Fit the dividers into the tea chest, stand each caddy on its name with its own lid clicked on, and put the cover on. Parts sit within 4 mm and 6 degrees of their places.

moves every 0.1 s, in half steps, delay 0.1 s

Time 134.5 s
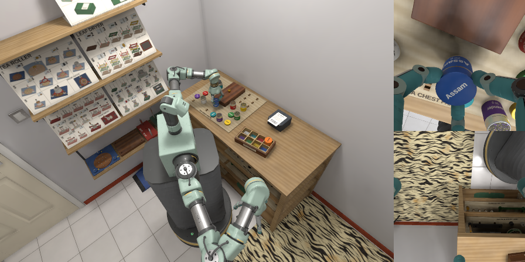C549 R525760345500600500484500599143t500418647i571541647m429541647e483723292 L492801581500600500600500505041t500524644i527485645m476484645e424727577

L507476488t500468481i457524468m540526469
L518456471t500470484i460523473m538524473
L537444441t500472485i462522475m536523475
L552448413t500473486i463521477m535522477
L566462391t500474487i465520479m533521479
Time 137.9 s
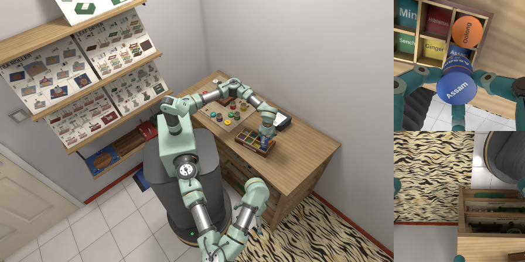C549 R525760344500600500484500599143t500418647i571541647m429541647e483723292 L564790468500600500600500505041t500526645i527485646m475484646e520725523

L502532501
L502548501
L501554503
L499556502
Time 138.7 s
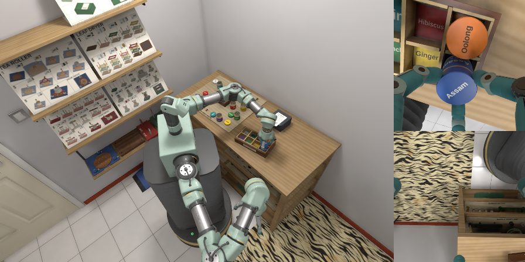C549 R525760344500600500484500599143t500418647i571541647m429541647e483723292 L565803468500600500600500505041t500526645i527485646m475484646e521733522

hold
L497504501
hold
hold
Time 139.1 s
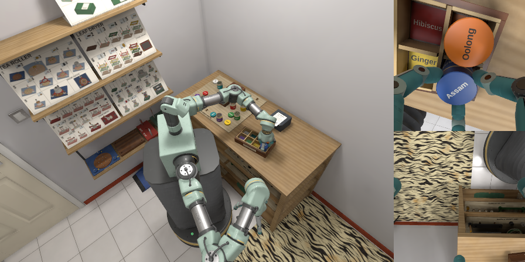C549 R525760344500600500484500599143t500418647i571541647m429541647e483723292 L565807468500600500600500505041t500526645i527485646m475484645e520736522

Lt500487495i483510493m517510493
Lt500499500i499500500m501500500
Lt500501500i501499500m499499500
Lt500502500i502499500m498499500
Lt500503500i502499500m497499500
Lt500507500i504498500m496498500
Lt500507500i504497500m495499500
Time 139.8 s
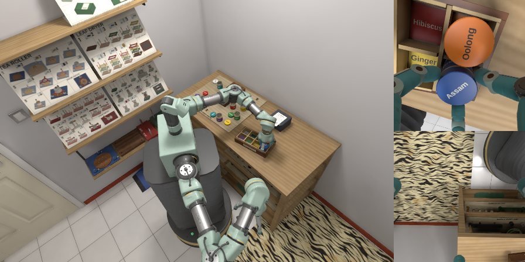C549 R525760344500600500484500599143t500418647i571541647m429541647e483723292 L565807468500600500600500505049t500530646i530483646m472482646e520736522

Li501499500
Lt500503501
hold
L497486501m500500501
L497464501
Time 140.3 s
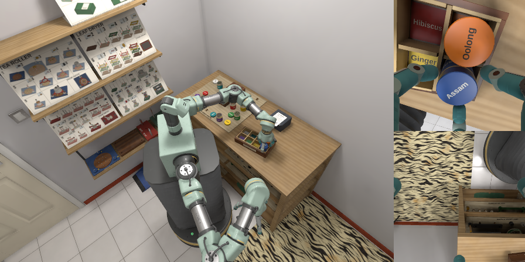C549 R525760344500600500484500599143t500418647i571541647m429541647e483723292 L565807468500600500600500505058t500537647i532482646m468481646e520736522

L488444514500502500500
L470432537500504500500
L448440565500508500500
L429456590500510500500
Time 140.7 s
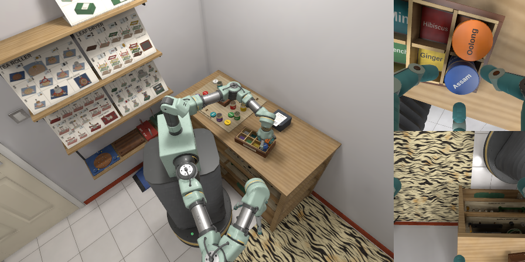C549 R525760344500600500484500599143t500418647i571541647m429541647e483723292 L563800470500600500600499504058t500537647i532482646m468481647e520732524

L417476604500512500500
L411488613500512500500
L409494614499512502500
L408496616499512502500
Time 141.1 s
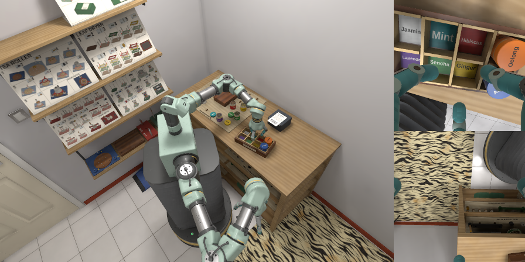C549 R525760344500600500484500599143t500418647i571541647m429541647e483723292 L551796485501600500600499498058t500537647i532482646m468481647e511728540

L408498616499512502500
L408498616500512500500
L408498616502512501500
L408498616502512501500
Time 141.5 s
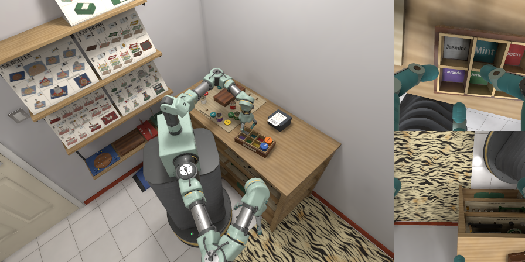C549 R525760344500600500484500599143t500418647i571541647m429541647e482723292 L537796503501600500600499492058t500537647i532482646m468481647e496727556

L408498616500512500500
L408498616499512502500
L411498615500514500500
L411498613500512500500
